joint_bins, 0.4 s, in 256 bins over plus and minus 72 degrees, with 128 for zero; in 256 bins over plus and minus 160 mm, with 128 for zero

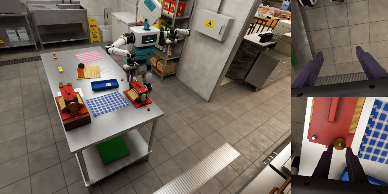R joints 81 61 -69 80 -97 102 12, 503 -434 154, 1 0 -100, 10 -99 0, 31. L joints 108 36 -80 111 111 -103 79, 371 126 266, 0 0 -100, -1 100 0, 80. Torso joints 394. Base. Camera 1611 -1066 1005, -62 47 -63, 54 84 10

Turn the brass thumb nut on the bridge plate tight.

132 116 127 109 124 128 119 62 128 128 128 129 128 128 129 160 128 128 128 128
